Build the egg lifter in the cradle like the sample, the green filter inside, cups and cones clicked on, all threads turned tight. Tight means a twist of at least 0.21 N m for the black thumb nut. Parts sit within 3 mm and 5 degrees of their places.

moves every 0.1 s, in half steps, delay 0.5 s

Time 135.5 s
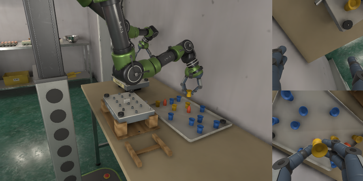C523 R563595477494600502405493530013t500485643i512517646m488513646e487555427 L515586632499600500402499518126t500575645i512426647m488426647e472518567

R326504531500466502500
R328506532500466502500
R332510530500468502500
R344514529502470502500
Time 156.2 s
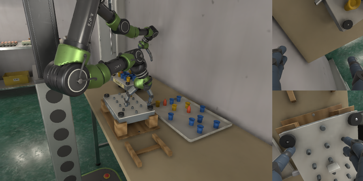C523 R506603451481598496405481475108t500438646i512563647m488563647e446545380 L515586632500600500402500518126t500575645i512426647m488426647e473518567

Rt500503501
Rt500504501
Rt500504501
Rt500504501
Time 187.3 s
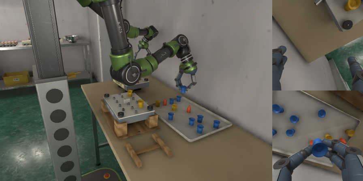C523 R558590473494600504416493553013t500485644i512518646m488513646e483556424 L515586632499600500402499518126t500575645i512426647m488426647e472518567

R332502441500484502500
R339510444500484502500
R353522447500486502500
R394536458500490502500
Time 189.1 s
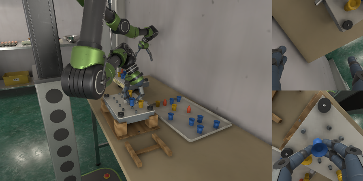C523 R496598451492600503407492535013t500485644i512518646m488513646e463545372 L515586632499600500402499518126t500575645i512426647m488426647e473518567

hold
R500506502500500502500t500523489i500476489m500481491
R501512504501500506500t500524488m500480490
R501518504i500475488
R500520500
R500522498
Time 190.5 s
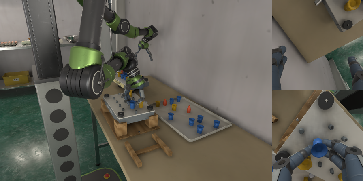C523 R497603452490599504407489535013t500485644i512517645m488512645e461545374 L515586632500600500402500518126t500575645i512426647m488426647e473517567

R498494498
R498492498
hold
Rt500531480i500470486m500473485
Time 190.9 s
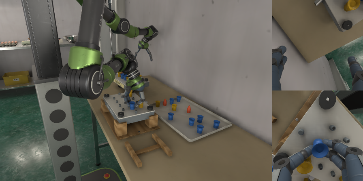C523 R497605452490599504407489535011t500487642i512518645m488512645e461545373 L515586631500600500402500518126t500575645i512426647m488426647e473517567

Rt500527485i500474489m500477488
Rt500529483i500472488m500475487
Rt500532480i500469486m500473485
Rt500518492i500484495m500485494
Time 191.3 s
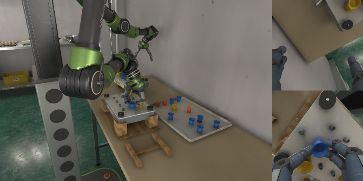C523 R497604452489599504407489534012t500487643i512519646m488512646e461545373 L515586632499600500402499518126t500575645i512426647m488426647e473518567

R498498500t500500499i500499500m500499500
Rt500499500i500501500m500501500
Rt500498500i500503500m500502500
R498500498t500498499i500504499m500504499
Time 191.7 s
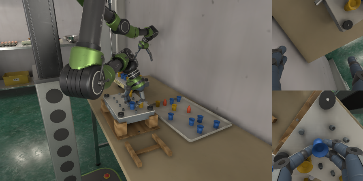C523 R497604452489599503407489535015t500485643i512519646m488513646e461545373 L515586632499600500402499518126t500575645i512426647m488426647e473518567

Rt500492501i500508500m500512500
R498488498t500488501i500510500m500515500
R498466498t500490502i500506501
R507438505500496500500i500501500m500505500
R521418518500492500500
R547420543500486500500
R576442573500478498500i500499500
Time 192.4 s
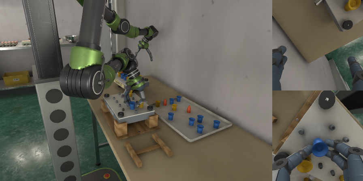C523 R497604452490599503407489535026t500480644i512525646m488520646e461545373 L515586632500600500402499518126t500575645i512426647m488426647e473518567

R603466596500470498500t500499500
R617482609500464498500
R624490612500464498500
R624494612501464496500
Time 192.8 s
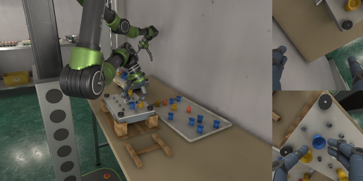C523 R499594454489599503406489532040t500472645i512529646m488529646e461547378 L515586632500600500402499518126t500575645i512426647m488426647e473518567

R624496612501464496500
R622498612501462496500
R622502612501462496500
R622508612501462496500
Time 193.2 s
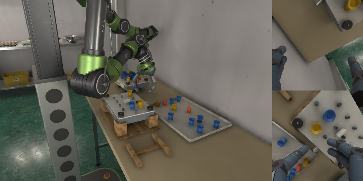C523 R514589469489599502402489516040t500471645i512528646m488528646e465555400 L515586632500600500402500518126t500575645i512426647m488426647e473517567

R622516612501464496500
R620528611502464498500
R615546606502466498500
R608566601502468498500
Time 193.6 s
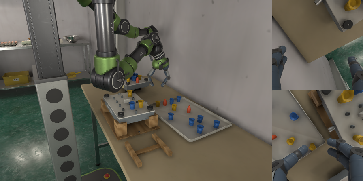C523 R535588488490599499401490496040t500471645i512528646m488528646e478556422 L515586632500600500402499518126t500575645i512426647m488426647e473518567

R592588586503472496500
R573606568503476496500
R547610545
R524596525502490498500
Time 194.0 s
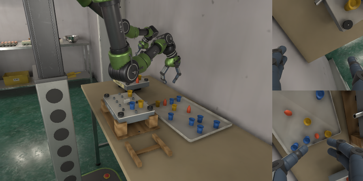C523 R555591507491600497404490475040t500471645i512528646m488528646e492552439 L515586632500600500402499518126t500575645i512426647m488426647e472518567

R508570510
R500540500
hold
hold
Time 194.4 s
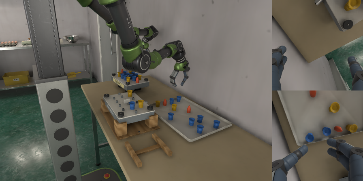C523 R571608522492600495409491460040t500471645i512528646m488528646e503545451 L515586632500600500402499518126t500575645i512426647m488426647e472518567

R496502497
hold
R498502498
R499518496
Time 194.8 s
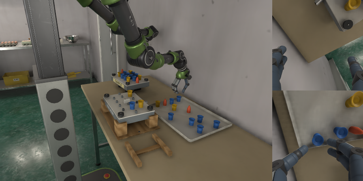C523 R572616523493600496410491458040t500471645i512528646m488528646e505543453 L515586632500600500402500518126t500575645i512426647m488426647e472518567

R499538496
R499552496502502500500
R499554496
R499538496
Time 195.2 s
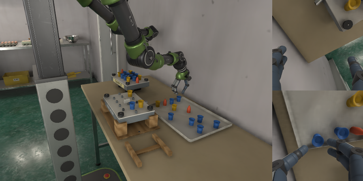C523 R572617523493600496410492458040t500471645i512528646m488528646e505543453 L515586632500600500402499518126t500575645i512426647m488426647e472518567

R499520496
hold
hold
hold
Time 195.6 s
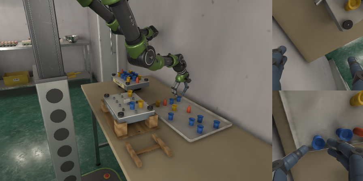C523 R572623523493600496410492458040t500471645i512528646m488528646e506542454 L515586632500600500402500518126t500575645i512426647m488426647e472518567

hold
hold
hold
hold
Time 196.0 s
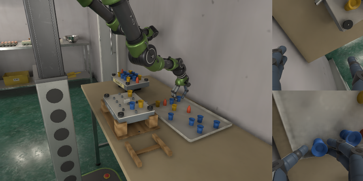C523 R572627523493600497409492458040t500471645i512528646m488528646e507542454 L515586632500600500402500518126t500575645i512426647m488426647e472518567

R501496496
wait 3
Rt500503500i500496500m500497500
Rt500504500m500496500
Rt500504500i500496500m500496500
Rt500504500i500496500m500496500
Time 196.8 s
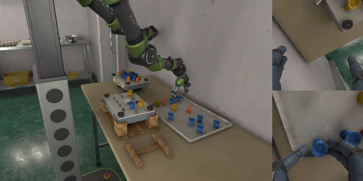C523 R572627523493600497409492458040t500471645i512528646m488528646e507542454 L515586632500600500402500518126t500575645i512426647m488426647e472518567

Rt500504500i500496500m500496500
Rt500504500i500496500m500496500
Rt500504500i500496500m500496500
Rt500504500i500496500m500496500
Rt500504500i500496500m500496500
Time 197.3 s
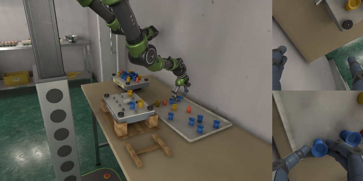C523 R572627523493600497409492458030t500476645i512523646m488524646e507542454 L515586632500600500402499518126t500575645i512426647m488426647e472518567

R498494498t500504500i500496500m500496500
R496476497t500499500i500501500m500496500
R493450495i500501500m500496500
R482414485500504500500t500506498i500495499m500497499
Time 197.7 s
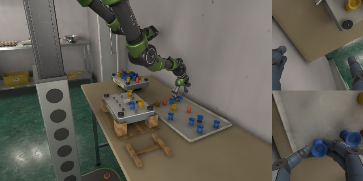C523 R572627523493600497409492458022t500480645i512519646m488520646e507542454 L515586632500600500402499518126t500575645i512426647m488426647e472518567

R467386472500506500500t500519492i500486495m500489495
R442376451500512500500t500527488i500480492m500483493
R416380434500518500500t500527486i500479490m500480491
R393402416500522500500t500527485i500476489m500478490
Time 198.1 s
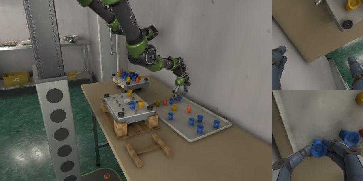C523 R572624523493600497409492458020t500480645i512518647m488516646e506543453 L515586632500600500402499518126t500575645i512426647m488426647e472518567

R377424405500526502500t500528484i500474488m500476489
R367450395500528502500
R363470392500530502500t500527485
R360486389498530502500
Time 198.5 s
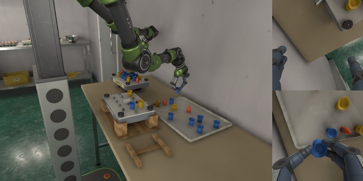C523 R563603515493600498407493465014t500485644i512517646m488516646e497549444 L515586632499600500402499518126t500575645i512426647m488426647e472518567

R360494389498530502500
R360500389498530502500
R361504390500530502500
R367508395500528502500
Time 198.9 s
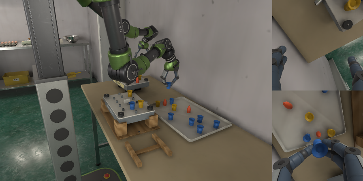C523 R544595501493600499403493478014t500485643i512517646m488515646e482555428 L515586632500600500402499518126t500575645i512426647m488426647e472518567

R376512400500526502500
R401518419500522500500
R428522440498516500500
R458518464
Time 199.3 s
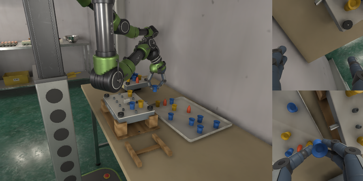C523 R522595484493600500400493494014t500485643i512517646m488515646e469556407 L515586632500600500402499518126t500575645i512426647m488426647e473518567

R479510482t500522489i500478490m500480491
R491502492500502502500t500518492i500481492m500483493
hold
hold
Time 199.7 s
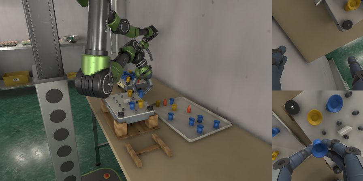C523 R504598469493600501401493508014t500485643i512517646m488515646e465552389 L515586632500600500402500518126t500575645i512426647m488426647e473518567

R498500498
hold
hold
R498502500
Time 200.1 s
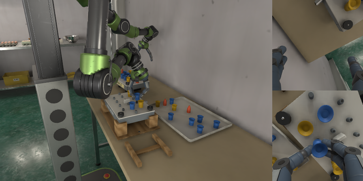C523 R502598468492600501401492509014t500485644i512517646m488515646e466551386 L515586632500600500402499518126t500575645i512426647m488426647e473517567

hold
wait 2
R498504500497500506500t500522490i500479491m500481492
R498508500494500511500t500524488i500477489m500479490
R500514500
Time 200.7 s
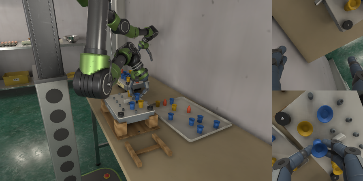C523 R502599468492600501401492509014t500485644i512517646m488515646e466551386 L515586632500600500402499518126t500575645i512426647m488426647e473518567

R500518500i500476489
R500522498
R500522498
R498524498
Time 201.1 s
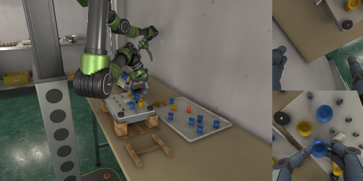C523 R502600468489599499401489509014t500485644i512516646m488515646e465552388 L515586632500600500402499518126t500575645i512426647m488426647e473518567

R498526498t500528485i500474487m500476488
R498530498t500531482i500471485m500473486
R498532498t500535477i500470485m500472485
R498528498
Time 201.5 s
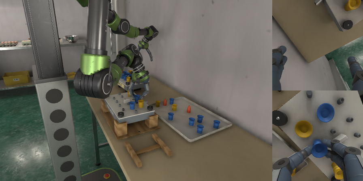C523 R502602468487599498401488509014t500485644i512516646m488515645e465552389 L515586632500600500402499518126t500575645i512426647m488426647e473518567

R498522498m500472486
R498508498t500533479
R496494497
R496492497
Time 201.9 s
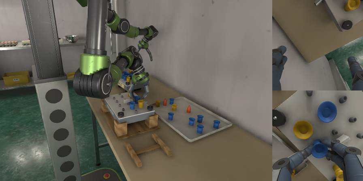C523 R502604468488599498401488509012t500486643i512517645m488514645e465552389 L515586632500600500402500518126t500575645i512426647m488426647e473517567

hold
Rt500531481i500470486m500473487
Rt500526486i500474489m500477490
Rt500528484i500472488m500475489
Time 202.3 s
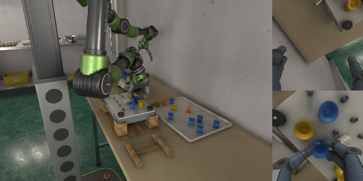C523 R503604468487599498401487509012t500487642i512518646m488515645e465552389 L515586632500600500402499518126t500575645i512426647m488426647e473517567

Rt500532480i500469485m500473486
Rt500517492i500484494m500486494
R498498498500502500500t500501500i500501500m500501500
Rt500499500i500502500m500502500
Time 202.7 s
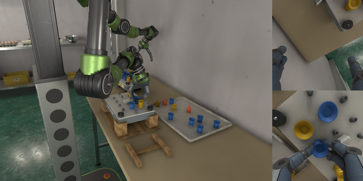C523 R502604468487599498401488509013t500486643i512518646m488515646e465552389 L515586632499600500402499518126t500575645i512426647m488426647e473518567

R498500498500500500500t500498500i500503500m500503500
Rt500497500i500503500m500503500
R498500498500500500500t500491501i500507500m500509500
R498488498t500488501i500508500m500511500
R498464498t500491501i500506500m500508500
R511438496502498500500t500495501
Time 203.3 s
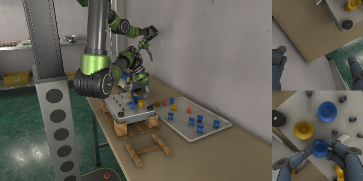C523 R502604468487599498401488510017t500484643i512520647m488517646e465552389 L515586632500600500402499518126t500575645i512426647m488426647e473518567

R528416491t500498501
R562420483
R602440474500498498500
R638466466501496496500
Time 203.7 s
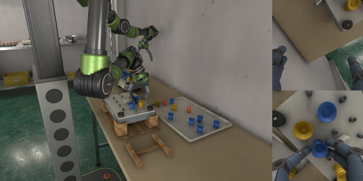C523 R502603468487599498401488510034t500475644i512527647m488526646e465552389 L515586632500600500402499518126t500575645i512426647m488426647e473518567

R655482461
R664490459501496496500
R666494459501496496500
R668498457501496494500
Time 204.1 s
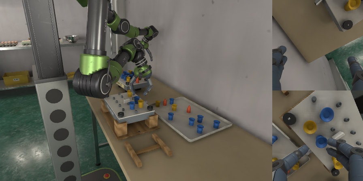C523 R508591467487599499401487509040t500471645i512528647m488528646e463553394 L515586632500600500402499518126t500575645i512426647m488426647e473518567

R666500457501496494500
R666504457501496494500
R666508459501496494500
R664518459501496496500
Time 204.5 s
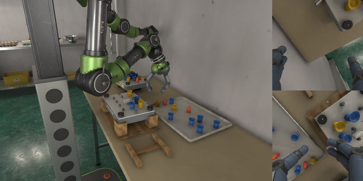C523 R533588462487599499401488507040t500471645i512528647m488528646e464556407 L515586632500600500402500518126t500575645i512426647m488426647e473518567

R662528460501496496500
R657546461501496496500
R649566464501496496500
R628588468501496496500
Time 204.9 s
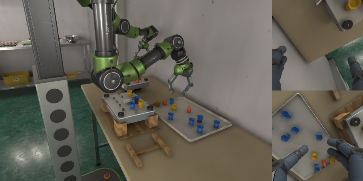C523 R560588456489599500401489504040t500471645i512528647m488528646e478556418 L515586632500600500402500518126t500575645i512426647m488426647e473518567

R600606475
R568608484501498496500
R538596491
R515570497
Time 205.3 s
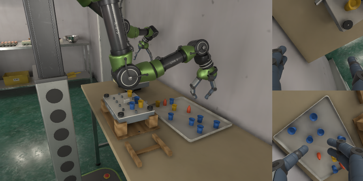C523 R589595449490600500400490502040t500471645i512528647m488528646e496554423 L515586632500600500402499518126t500575645i512426647m488426647e473518567

hold
R500516500
hold
hold
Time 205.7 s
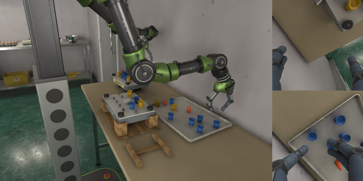C523 R603611446491600500400491500040t500471645i512528647m488528646e506550424 L515586632499600500402499518126t500575645i512426647m488426647e472518567

R498500500
L498496498
R498488500e504488501 L496486497e504482503
R498472500e504472501 L496470497e504466503
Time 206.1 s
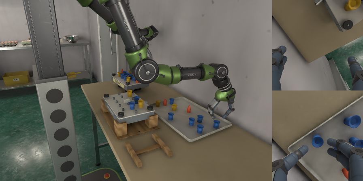C523 R604616446492600500400492500040t500471645i512528647m488528646e507550424 L515586632499600500402499518126t500575645i512426647m488426647e472518567

R498452500e504456501 L496452497e504450503
R498442498e504446501 L496442497e504442503
R498442498e504444501 L496442497e504438503
R498454498e506448501 L496454497e505442505
Re506466501 L498472498e505458505
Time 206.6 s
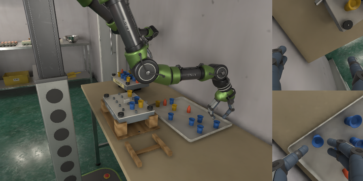C523 R604615446492600500400492500040t500471645i512528647m488528646e507549424 L515585632499600500402499518126t500575645i512426647m488426647e472517567

R498488500 Le506476503
hold
hold
hold
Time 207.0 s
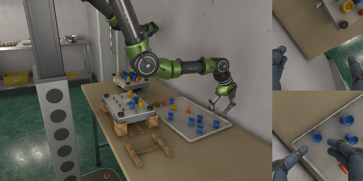C523 R604607446492600500400492500040t500471645i512528647m488528646e507540424 L515577632500600500402499518126t500575645i512426647m488426647e472508567

hold
R498502498
R498522498
R498544498
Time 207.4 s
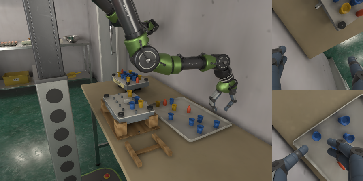C523 R604605446492600500400492500040t500471645i512528647m488528646e507539424 L515575632499600500402499518126t500575645i512426647m488426647e473506567

R498560498
R498562498
R498546500
hold
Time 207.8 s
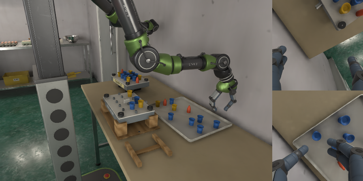C523 R604607446492600500400492500040t500471645i512528647m488528646e507539424 L515575632500600500402499518126t500575645i512426647m488426647e472506567

hold
hold
hold
hold
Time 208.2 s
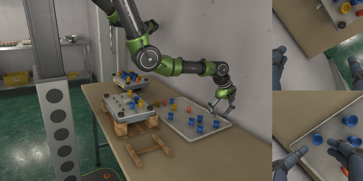C523 R604616446492600500400492500040t500471645i512528647m488528646e509538425 L515575632499600500402499518126t500575645i512426647m488426647e473506567

R498498498
hold
R498496498
R498496498
hold
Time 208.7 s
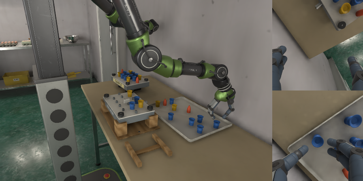C523 R604616446492600500400492500040t500471645i512528647m488528646e509538425 L515575632499600500402499518126t500575645i512426647m488426647e472506567

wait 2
R498506500500494500500
R498514500500488500500
R498528500502486500500
R500538500502488500500
R498546500500492500500
